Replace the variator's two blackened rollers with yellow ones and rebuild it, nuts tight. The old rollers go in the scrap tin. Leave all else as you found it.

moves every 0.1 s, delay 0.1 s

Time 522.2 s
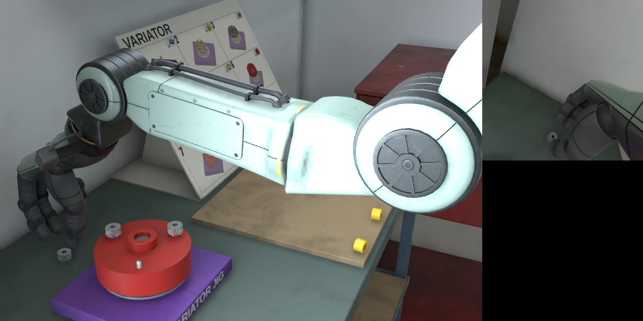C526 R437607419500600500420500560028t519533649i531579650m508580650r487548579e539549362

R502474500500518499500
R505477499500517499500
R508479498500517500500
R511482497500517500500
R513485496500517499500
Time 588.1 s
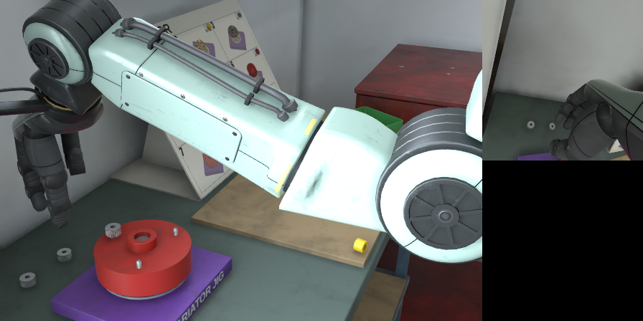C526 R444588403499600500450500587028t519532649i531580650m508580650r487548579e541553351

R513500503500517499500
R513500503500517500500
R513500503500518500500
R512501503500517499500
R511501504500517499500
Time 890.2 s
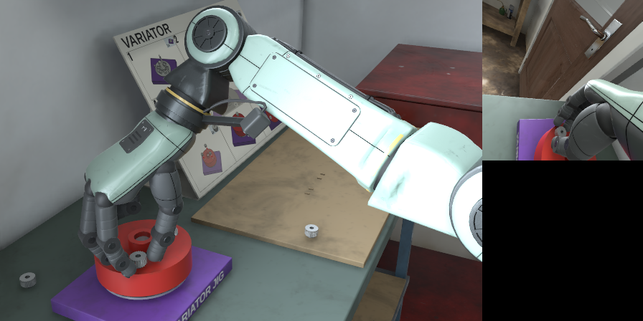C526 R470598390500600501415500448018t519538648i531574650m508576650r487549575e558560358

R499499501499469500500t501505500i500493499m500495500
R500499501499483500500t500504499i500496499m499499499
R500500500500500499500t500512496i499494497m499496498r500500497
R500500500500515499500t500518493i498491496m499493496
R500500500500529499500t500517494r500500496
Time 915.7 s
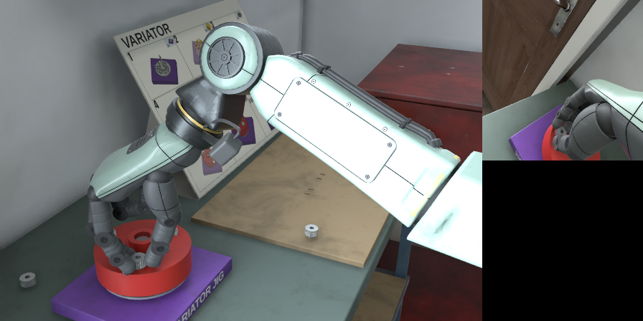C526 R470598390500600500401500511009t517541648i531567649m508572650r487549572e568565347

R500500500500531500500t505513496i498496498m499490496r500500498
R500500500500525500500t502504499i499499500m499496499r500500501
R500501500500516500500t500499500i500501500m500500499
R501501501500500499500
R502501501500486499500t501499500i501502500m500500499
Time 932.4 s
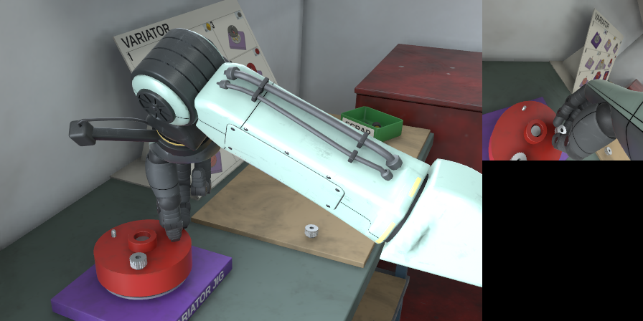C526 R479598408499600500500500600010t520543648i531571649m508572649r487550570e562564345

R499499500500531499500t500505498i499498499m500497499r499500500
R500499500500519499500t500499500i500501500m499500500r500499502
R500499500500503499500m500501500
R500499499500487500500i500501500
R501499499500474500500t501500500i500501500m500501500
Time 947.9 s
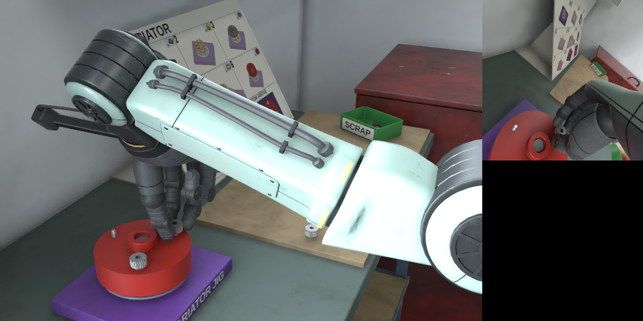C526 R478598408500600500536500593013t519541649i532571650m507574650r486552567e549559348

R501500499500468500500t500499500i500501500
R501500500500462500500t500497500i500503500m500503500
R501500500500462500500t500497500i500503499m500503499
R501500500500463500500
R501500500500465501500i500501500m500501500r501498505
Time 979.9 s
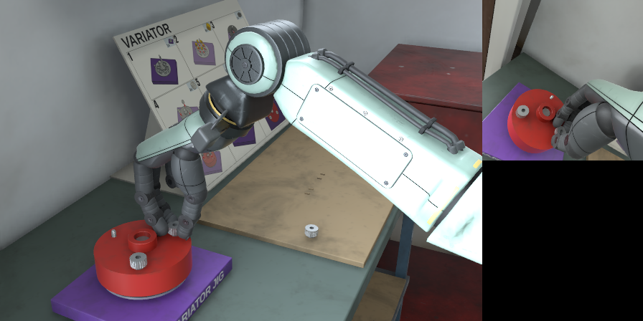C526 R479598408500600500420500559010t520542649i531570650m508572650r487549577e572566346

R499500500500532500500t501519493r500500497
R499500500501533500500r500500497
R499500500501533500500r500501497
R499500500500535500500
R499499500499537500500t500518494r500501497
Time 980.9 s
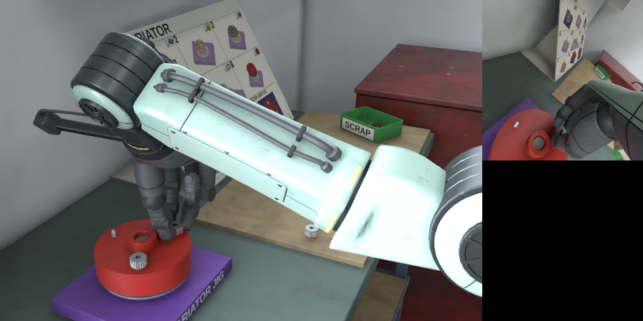C526 R478598408500600501535499594010t521543649i531570650m508573651r487550570e551560347

R501500499500488500500i499501500
R501500499500474500500t500499500m501500499
R501500500499465500500t500498500i499502500m501502500
R501500500500461500500t500495499i500503499m501504499
R501500500500461501500i500503499m500504499
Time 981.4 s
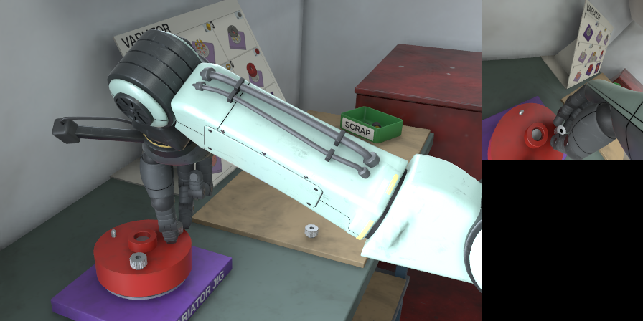C526 R479598408501600499498501600015t521540649i530574650m508575651r487550571e558562346

R501500500500462501500t500498500m500502500
R501499500500464501500t500499500m500499500r500499502
R501499501500466501500t499500501i500500501r500499505
R500499501500467502500t499501501i500499501m500497500r500499508
R500499501500467502500t499503500i500496500m500495500
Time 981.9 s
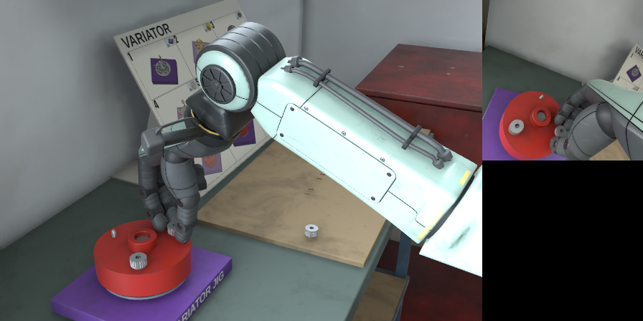C526 R479598408501600500435501576021t520537648i530576650m508577650r487549574e570566344

R501500501500468501500t499505500i500495500m500495500
R500500501500473501500t500505500i500495500m500495500
R500499500500481501500t500504500i500495500m500501500
R500500500500489501500t500499500i500494500
R500500500t500505498i500497499m500496498
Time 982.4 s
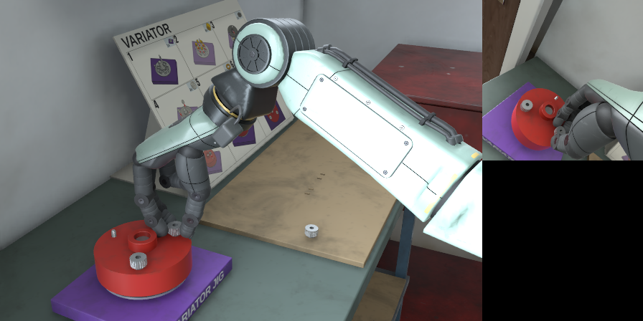C526 R479598408500600500407500538013t520540649i531571651m508573650r487549579e571565348

Rt500513496i499495498m500492497r500500497
Rt501516495i499495497m500491497
Rr500500496
Rt501514496r500500497
Rr500500497
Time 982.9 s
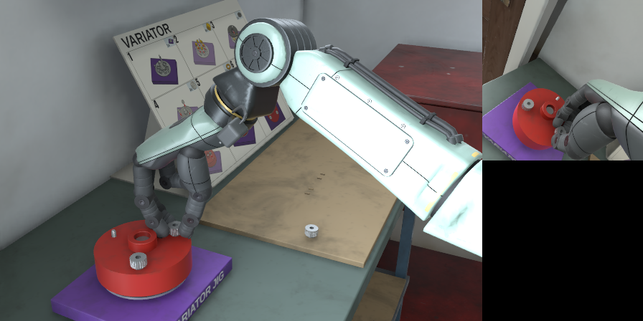C526 R479598408500600500407500536010t520542648i531569650m508572650r487549576e571565348

Rr500500497
R500500501r500501497
hold
Rt500515495i498494498m499492497r500501497
Rt501517495i498493498m499491497r500501497
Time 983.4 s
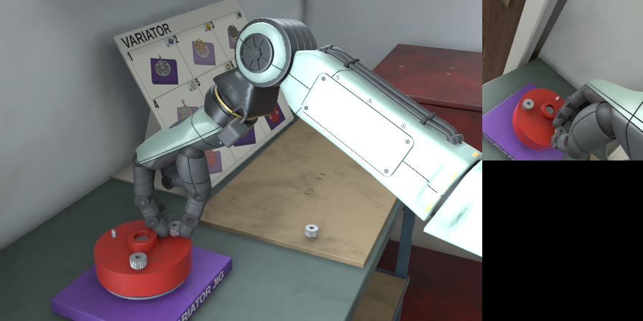C526 R479598408500600500407500536010t520542649i531569649m508572650r487550571e571565348

R500500501500502500500t501519494m499490496r500501497
R500500501500510500500i499492497
R500500501500518500500r500501498
R500500500500526500500
R500500500500531500500t501518494i498494498
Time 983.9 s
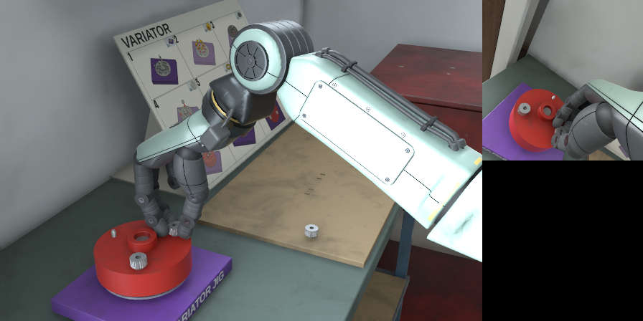C526 R479598408500600499416500553009t520542649i531569649m508572650r487551567e572566346

R500500500501532500500
R500500500501532499500t503518494i498493498
R499500501500532499500
R500500501500534500500t504514495i498495498m500491496
R500500501500536500500
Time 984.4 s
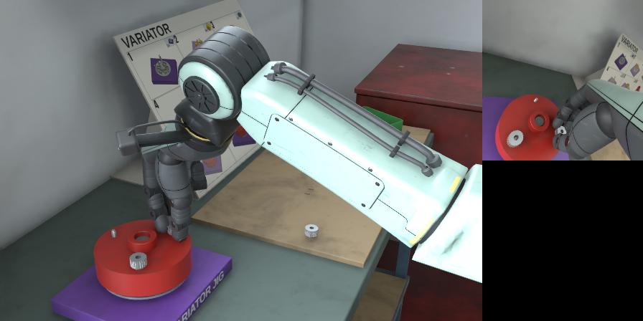C526 R479598408500600500462500593009t517542648i531568649m508573650r487552567e569565344

R500500501500538499500t505516494i498495498m500489495
R501500500500540499500t506519494m499488495
R501500500500538499500t504512497i499497499m499492497
R501499500499528499500t502503500i500499500m500498500
R501499500499514499500t501499500i500499500m500501500
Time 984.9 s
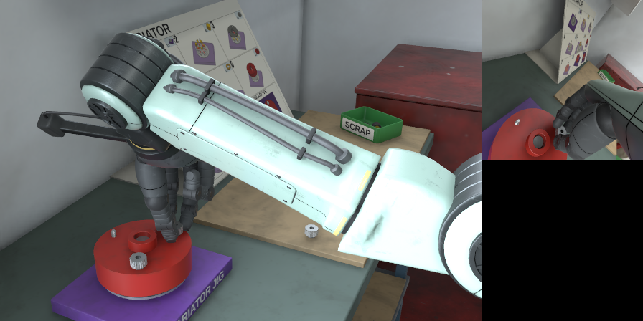C526 R478598408500600501531499595009t516542648i531568649m508574650r487552567e553560347

R502500499500498499500i500501500
R502500499500483500500t501499499m500501499
R502500499499470500500t501499500i499501500
R502501500499462500500t500496500i499503500m500504500
R502500500500461500500i499503499
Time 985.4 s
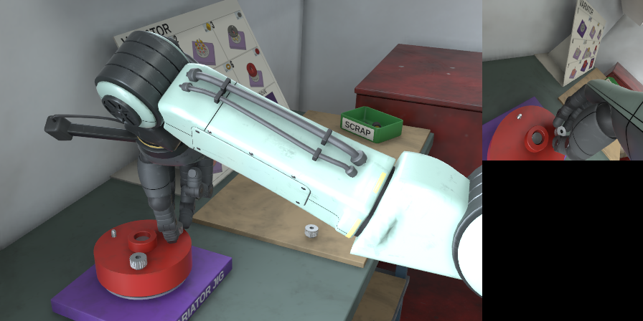C526 R478598408501600500507500600014t517539648i531570650m508575650r487552567e555561346

R502500499500463501500i500503499m500502500
R501500499500464501500m500499500
R500500500500465501500t500501500
R500500500500466501500t502501501i500503501r500497509
R500500500500467501500t502504501i500499501m500496500r500497513
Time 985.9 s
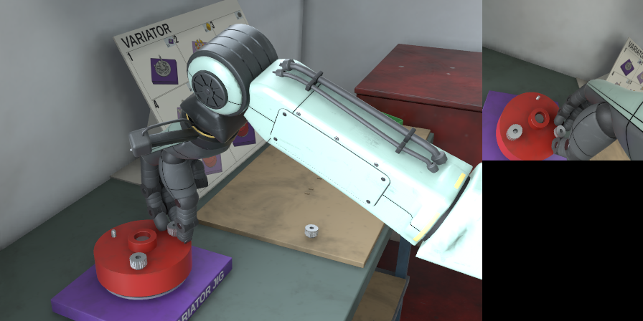C526 R479598408501600500443501582019t517537648i530574649m508577650r487551567e569565344

R500500501500467502500t502505500i500498501m500495500
R501500501500468502500t500506500i500495500m500494500
R501500501500475501500t500506500i500495500m500494500
R500500501500484501500t499501500i500499500m500499500
R499500500500499501500t499507497i499496498m500496497r500500499
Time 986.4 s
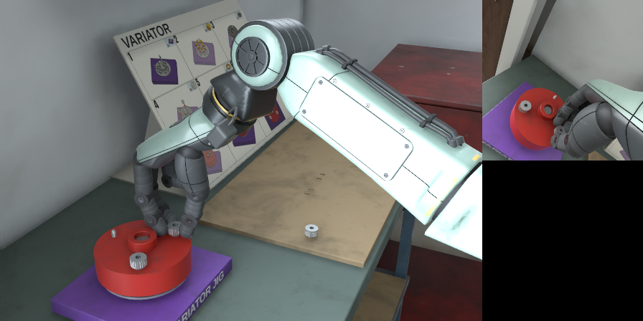C526 R479598408501600500409501542012t521541650i531572651m508572651r487549580e572565347

R499501499500513501500t500515494i499493497m500494496r500500496
R499500499500523501500t501520493i499491497m500491496
R499500499500529500500r500500496
R499500500501531500500r500500497
R499500500501532500500t504518494m499490496r500500497
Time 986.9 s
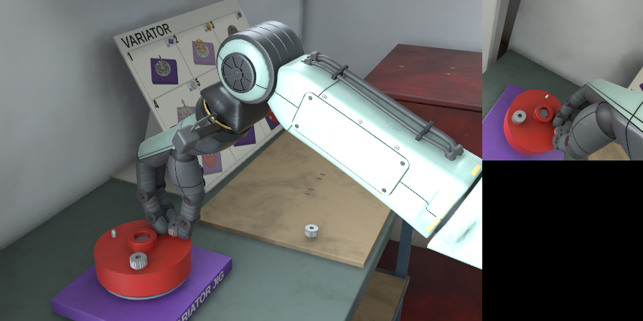C526 R479598408500600499429501571010t518542648i531570649m508572650r487549575e572566345

R499500500500532500500r500500497
R499500500500534500500t508518494r500501497
R499500500500536500500
R499500500500537500500t511518494i498495498m499489495r500501497
R499499500500539499500
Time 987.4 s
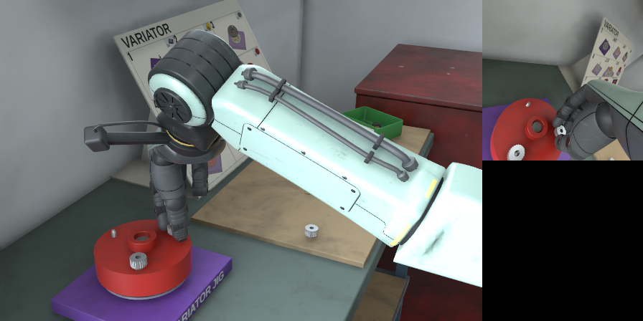C526 R479598408499600500487500599008t515543648i531569649m508572650r487550571e564564344

R499499500500540499500t508514496i498496499m500492497
R498499501500530500500t503504499i499497499m501499500r500500501
R500499501499517499500t498499500i500499500m501501501r500500502
R501500500499501499500
R500500500499486500500t500499500i500500499m500501500
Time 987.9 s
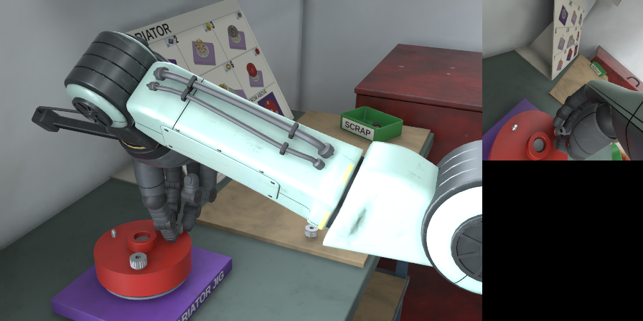C526 R478598408500600500537500593012t514541648i532571650m508574651r487550571e550559348

R501500500500473500500i500501499
R501501500500464500500t501498499i500503499m500503499
R501500499500462501500t501497499i500504500m499504499
R501500500500463501500t501497499
R501500500500464501500t501497501m500501500r500499503
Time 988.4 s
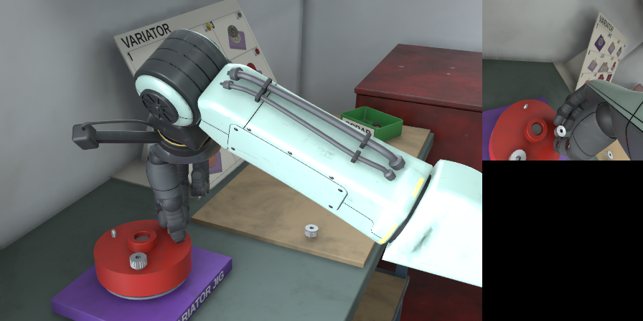C526 R479598408501600500481500598018t515539647i532574649m508577650r487550571e562564345

R501500500500465501500t502498501i499501501m501499500r500499506
R501500500500467501500t504498501i499502501m501500500r500499508
R500500501500468501500t503502501i499498501m500497500
R500500501500468501500t502504500i500495500m500495500
R500500501500468501500
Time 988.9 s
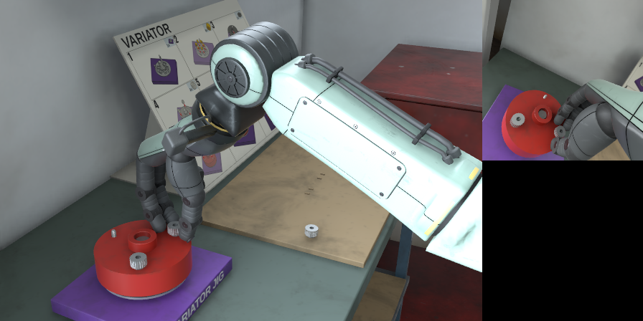C526 R479598408501600500425500567020t519537649i531575650m508576650r487549579e572566344

R500500501499474501500t500505500i500494500m500495500
R501500500499483500500t500499500i500494500m500499500
R501500500500497500500t500504499i499498499m500498499
R500500499500511500500t501511496i498495497m500495497r500500497
R500500499500522500500t502518494i498493496m499492496r500500496
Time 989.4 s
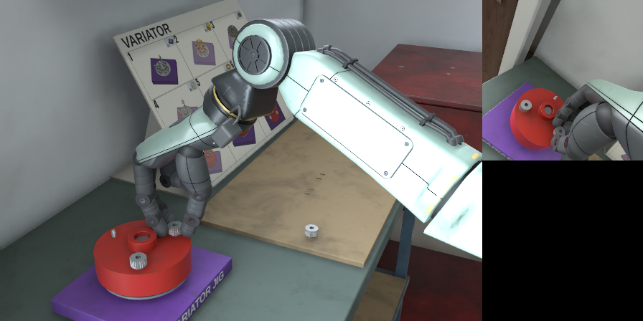C526 R479598408500600500410500543012t519540648i531570650m508572650r487549579e572565347

R500500499500528500500i498492497m499492496
R500499500500531500500t504516495i499491497m499491496r500500497
R499499500500532500500m500490496r500500497
R499499500501532500500r500500497
R500499500501531500500t506516495i498494498r500501497
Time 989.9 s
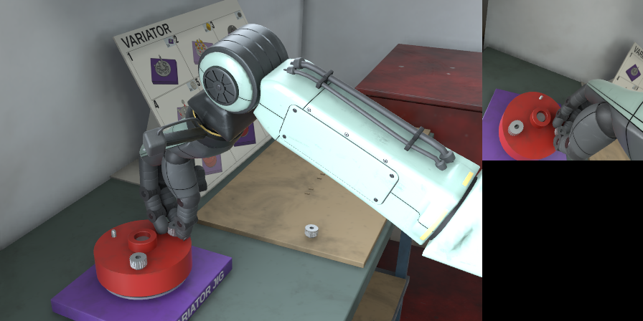C526 R479598408500600500446500584009t516542647i531568649m508572649r487549574e571566344

R500499500500525500500t508516495r500501497
R500499500500516500500
R501499500500508500500t510516495m499489495r500501497
hold
hold
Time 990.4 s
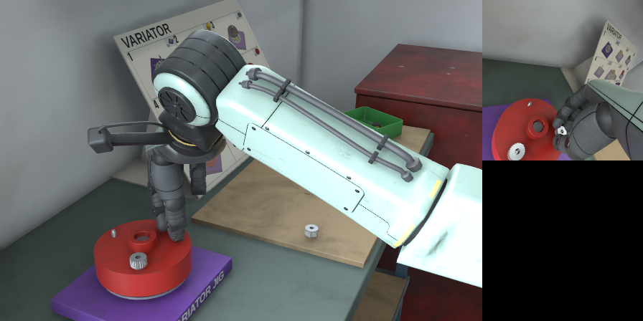C526 R478598408499600500476500597009t518542648i531567649m508573650r487550569e565565344

Rt504511497i499497499m499491497r500501499
Rt501503499i500499500m500497499r500500501
Rt499500500i500501500m501500500
Rt500499500m500501500
Rt500499500i500501500
Rm500501500
Rt500498500i500502500m500503500
Ri499502499
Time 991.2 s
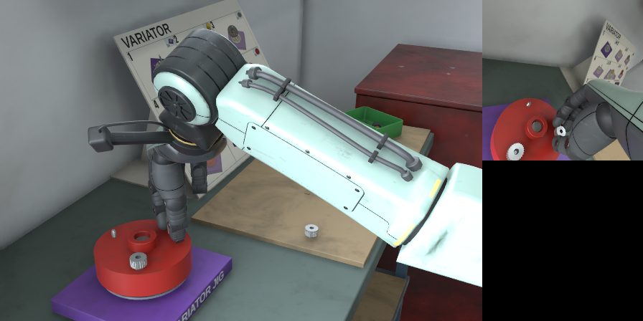C526 R479598408499600500476500597014t518540648i532570650m508575651r487550569e565565344

Rm500501500
R500500500
hold
hold
Rt500501500i500499500
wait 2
R500500499i500499500
hold
Ri500498500
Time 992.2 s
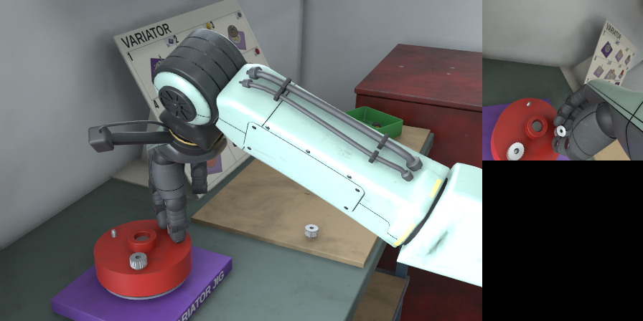C526 R479598408500600500476500597017t518539648i531572649m509577651r487550569e565565344

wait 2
R500501500500495499500
R500501500500487499500
R501500500500478500500i500499499
R502500500500472501500
R501500500500469501500m500501500
